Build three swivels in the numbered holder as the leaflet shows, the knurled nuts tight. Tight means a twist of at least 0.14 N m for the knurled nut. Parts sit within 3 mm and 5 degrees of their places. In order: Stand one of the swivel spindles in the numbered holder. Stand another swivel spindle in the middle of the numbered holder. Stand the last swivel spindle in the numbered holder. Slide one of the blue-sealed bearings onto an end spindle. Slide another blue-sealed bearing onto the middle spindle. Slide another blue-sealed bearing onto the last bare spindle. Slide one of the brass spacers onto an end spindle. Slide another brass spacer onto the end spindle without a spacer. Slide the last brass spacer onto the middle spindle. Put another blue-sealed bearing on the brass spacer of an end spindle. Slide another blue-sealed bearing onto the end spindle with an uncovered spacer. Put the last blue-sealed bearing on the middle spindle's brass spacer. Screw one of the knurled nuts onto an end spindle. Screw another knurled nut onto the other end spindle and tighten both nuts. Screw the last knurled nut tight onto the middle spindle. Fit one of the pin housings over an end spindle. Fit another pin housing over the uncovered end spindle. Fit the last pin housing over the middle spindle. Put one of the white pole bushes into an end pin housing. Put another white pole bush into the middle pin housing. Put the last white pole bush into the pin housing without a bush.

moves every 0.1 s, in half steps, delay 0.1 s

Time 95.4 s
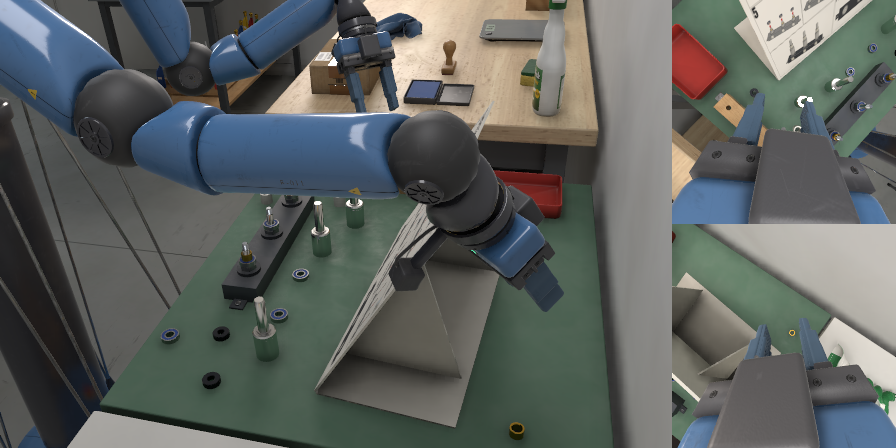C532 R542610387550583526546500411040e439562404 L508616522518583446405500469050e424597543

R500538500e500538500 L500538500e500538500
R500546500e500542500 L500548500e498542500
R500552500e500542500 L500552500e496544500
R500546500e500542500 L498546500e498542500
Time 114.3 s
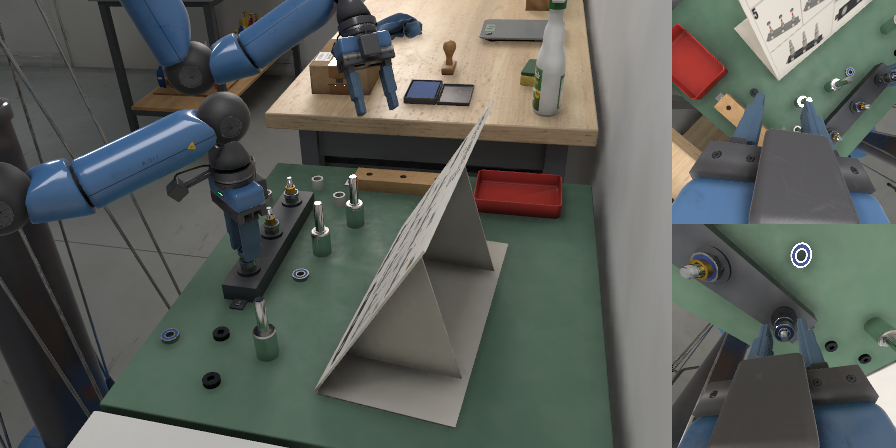C532 R450650469500600500557500418035e378601438 L508615522518583447405500469050e424597543

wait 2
R498486498500500500513 L493504484504494502500
R496472496 L488510465508488504500
R485474483500502500500 L479526443514482507500
R469484467500504500500 L471542425518476509500
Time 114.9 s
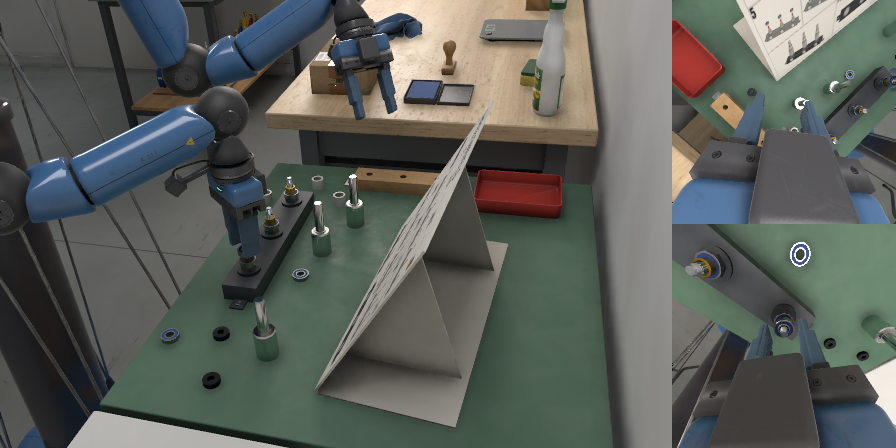C532 R450648469500600500557500418036e377601438 L507616520519584449406500466050e422598542

R452500448500506500500 L468552416520472509500
R439512433500508500500 L466554416522472511500
R431520425500510500500 L462556418521472513500
R431524425500510500500 L460556420519472515500
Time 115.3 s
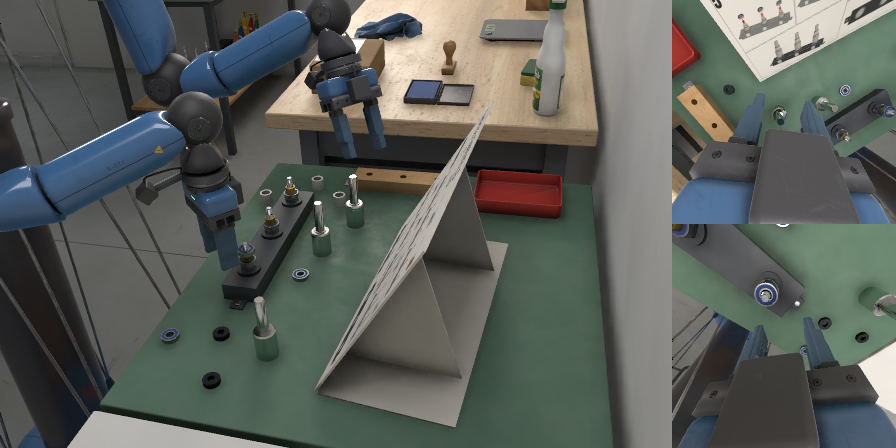C532 R440646458500600500553500415049e366601433 L500627501520592467416500446050e414600536

R435528427498508500500 L455558422517472515500
R441530433498508500500 L449556426515472515500
R456528452498508500500 L437556435515472517500
R473522473 L427554443515472519500
